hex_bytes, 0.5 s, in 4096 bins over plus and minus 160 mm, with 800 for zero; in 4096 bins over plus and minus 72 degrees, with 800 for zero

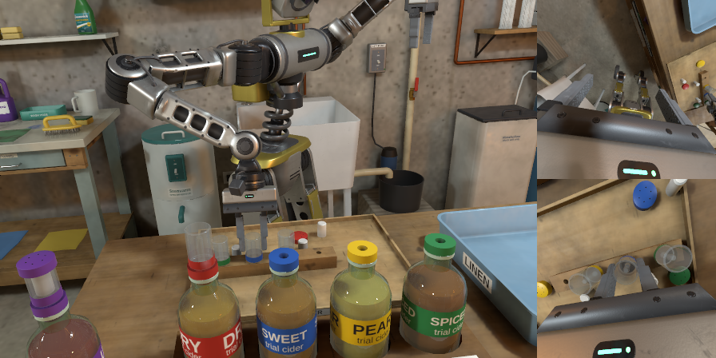R -57 458 747, 1 96 -29, -100 0 -2, 35. L 403 102 1156, 0 100 0, -57 0 -82, 110. Base. Camera 529, -2 38 92, 100 5 0

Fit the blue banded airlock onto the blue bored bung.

8C07F4637800800800D1E800800800800800800000800800800
